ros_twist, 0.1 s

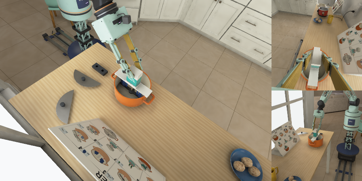R 989 -394 1067, 62 0 -79, 1 -100 1, 54. Base. Camera 1190 -725 1539, -23 45 -86, 78 61 12

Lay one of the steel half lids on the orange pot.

twist: {linear: {x: -0.031, y: -0.002, z: 0.052}, angular: {x: 0.00, y: 0.00, z: 0.00}}
gripper: {position: 0.054}
cmd_vel: {linear: {x: 0.000, y: 0.000}, angular: {z: 0.00}}
